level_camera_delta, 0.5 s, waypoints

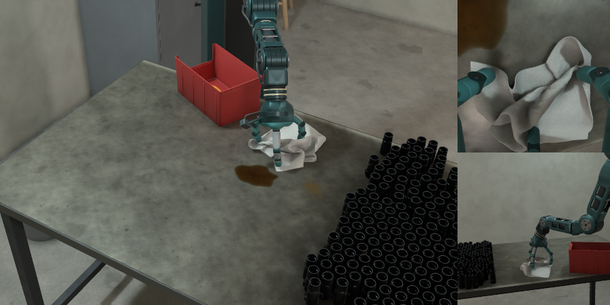R 161 1033 1318, 14 99 6, 10 -8 99, 113, tips 0 -63 152, 59 34 151, -56 32 153. Camera 1053, 1 63 78, 100 -2 0

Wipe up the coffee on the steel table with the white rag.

R479516436501516498530t500480499i512507501m486508499
